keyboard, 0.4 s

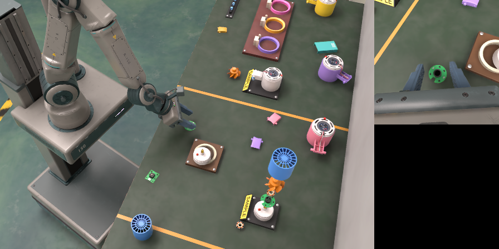R 11 1099 799, 66 74 12, 17 0 -98, 49. Base. Camera 1140, 0 82 58, 100 0 0

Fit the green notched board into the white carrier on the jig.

> f20
